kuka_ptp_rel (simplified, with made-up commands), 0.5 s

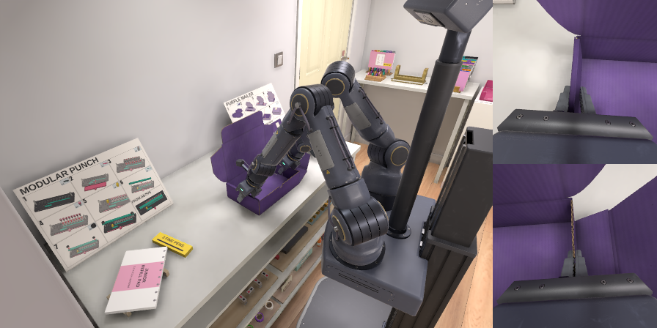R joints -43 50 -47 123 -23 -8 45, 482 -183 853, 50 -9 -86, -17 -99 0, 2. L joints -44 52 -35 109 -29 2 38, 530 78 860, 50 -2 -87, -18 -98 -8, 18. Torso joints 510. Base. Camera -8 797 1594, 49 -69 -54, -84 -54 -6

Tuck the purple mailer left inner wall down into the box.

R: GRIP(0.0)
L: PTP_REL {A1 10.33, A2 -5.63, A3 8.83, A4 1.07, A5 -1.56, A6 -3.03, A7 -2.72}
L: GRIP(7.0)
